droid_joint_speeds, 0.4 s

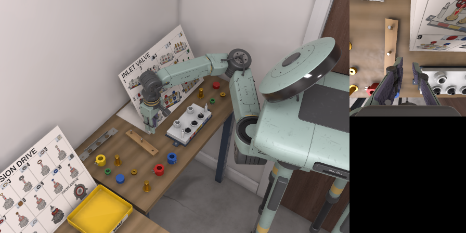R joints 71 105 -80 117 -72 92 -117, 638 -72 842, -1 0 -100, -25 -97 0, 22. Torso joints 550. Base. Camera 175 967 2178, 22 -63 -75, -94 -35 2

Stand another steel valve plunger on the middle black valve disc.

[-0.35, -0.01, -0.13, -0.21, -0.07, -0.05, 0.11, 0.82, 0.000, 0.000, 0.000, 0.000]
